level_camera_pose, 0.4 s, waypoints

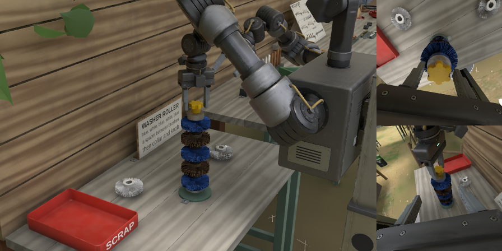R 131 494 1588, -54 53 -65, -77 0 63, 80. L 27 575 1461, 0 100 0, 95 0 32, 60. Camera 914, 0 41 91, 100 0 0
R533624647446553435423500563080 L507644615500600500595500532060

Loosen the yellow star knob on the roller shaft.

L507644615500600500579500439060
